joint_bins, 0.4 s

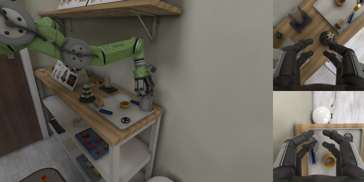R joints 8 12 39 49 19 -121 -145, 564 -358 108, -3 -37 -93, -100 8 0, 20, tips 18 -18 147, 18 18 146, -18 18 146, -18 -18 146. L joints -7 -41 64 93 56 -113 90, 438 66 182, 32 -38 -87, -76 -65 0, 27, tips 18 22 147, 18 -21 147, -18 -21 147, -18 21 147. Torso joints 782. Base. Camera 19 -691 403, 74 54 -40, 61 -79 7

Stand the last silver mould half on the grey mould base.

128 128 128 128 128 128 128 17 128 134 128 128 123 128 128 123 128 128 133 128 128 128 128 128 128 128 128 55 128 128 128 128 128 128 128 128 128 128 128 128 128 128 128 128
